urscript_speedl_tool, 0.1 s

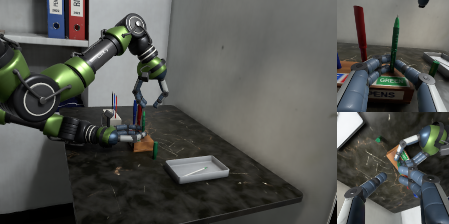R -39 229 850, 0 98 18, -100 -1 10, 22, tips 0 -20 146, 12 19 147, -12 19 147. L -62 348 876, 92 0 40, 40 2 -92, 4, tips 0 10 145, 12 -11 146, -12 -11 146. Base. Camera 1161, 3 29 96, 100 -9 0

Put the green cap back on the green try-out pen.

speedl(in_tool([0.102, -0.069, 0.178, -0.15, 0.52, -0.40]), a=5) # right
rq_move(210) # right
set_thumb([0.000, 0.000, 0.000]) # right
set_index([0.000, 0.000, 0.000]) # right
set_middle([0.000, 0.000, 0.000]) # right
speedl(in_tool([0.000, 0.000, 0.000, 0.00, 0.00, 0.00]), a=5) # left
rq_move(255) # left
set_thumb([0.000, 0.000, 0.000]) # left
set_index([0.000, 0.000, 0.000]) # left
set_middle([0.000, 0.000, 0.000]) # left
set_base([0.000, 0.000, 0.00])
